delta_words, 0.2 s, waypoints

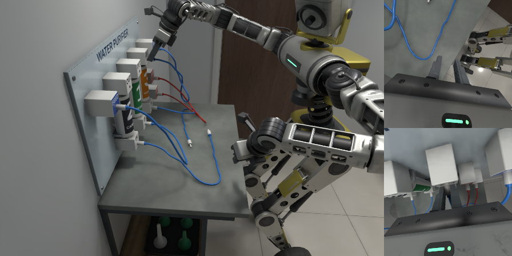R -149 317 956, -52 85 3, 6 0 100, 13. L 159 521 613, -16 83 53, 96 0 29, 30. Base. Camera 616, 1 55 83, 100 -1 0

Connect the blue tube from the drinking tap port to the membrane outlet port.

R right 3 tipaway 0 open 15 L up 1 tipaway 0 B500500500
